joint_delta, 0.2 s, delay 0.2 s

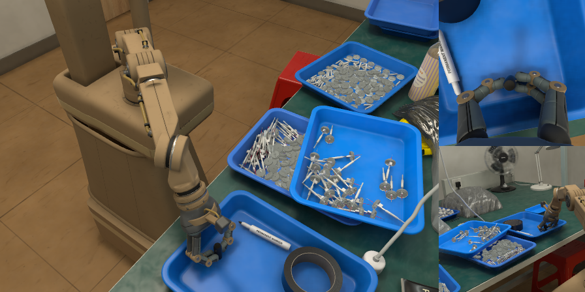R joints 36 66 40 2 55 44, 522 -277 11, 50 -11 -86, -21 -98 0, 11, tips 0 -15 109, 10 11 109, -10 9 109. Torso joints 280. Camera 719 -547 642, -41 57 -71, 81 58 0

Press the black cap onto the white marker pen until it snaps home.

R498514473477528505496t500502498i500497499m500499499
